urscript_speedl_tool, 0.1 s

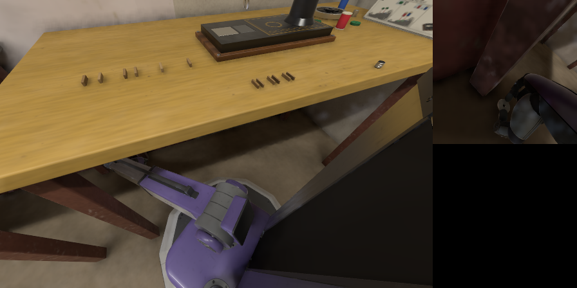R -522 966 553, -4 100 5, 82 1 57, 3, tips 18 31 104, 18 65 105, 7 33 70, -8 28 64, -17 31 56. Base. Head -55 52. Camera 989, 0 79 61, 100 0 0

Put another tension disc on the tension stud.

speedl(in_tool([-0.031, -0.006, -0.032, 0.00, 0.00, 0.00]), a=5)
rq_move(255)
set_thumb([0.000, 0.000, 0.000])
set_index([0.000, 0.000, 0.000])
set_middle([0.000, 0.000, 0.000])
set_ring([0.000, 0.000, 0.000])
set_little([0.000, 0.000, 0.000])
set_base([0.000, 0.000, 0.00])
set_head([0.00, 0.00])
